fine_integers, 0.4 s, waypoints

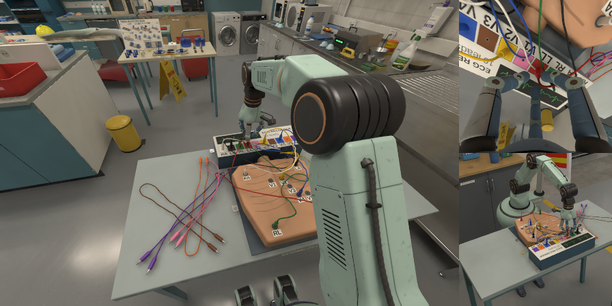R 568 -9 132, 3 -1 -100, -3 100 -1, 23, tips 0 -20 147, 17 10 146, -16 10 146. Base. Head -13 46. Camera 56 192 587, 68 -16 -72, -22 -97 0
56830,-872,13217,-499,31149,-209,2283,0,-1963,14683,1688,974,14642,-1643,980,14636,0,0,0,-2245,7987

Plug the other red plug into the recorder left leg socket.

57330,-1613,13528,-4261,30159,-520,2285,0,-1974,14683,1704,971,14638,-1669,1008,14649,-7,2,0,-2234,7992
